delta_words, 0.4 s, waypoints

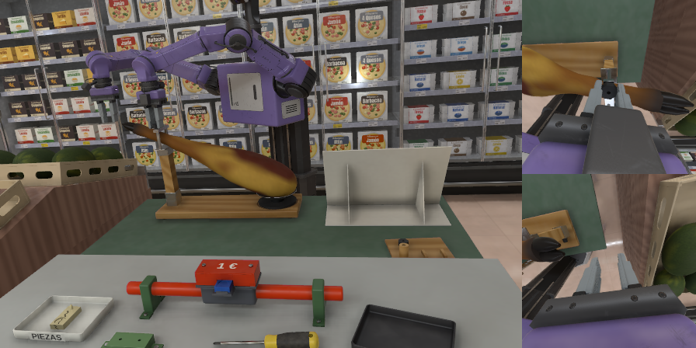R -605 210 1588, 0 100 -1, -98 0 18, 33. L -400 230 1476, 0 100 0, -92 1 39, 27. Base. Camera 1383, -3 29 96, 100 9 0

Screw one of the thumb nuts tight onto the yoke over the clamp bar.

R right 0 L right 1 cw 9 close 10
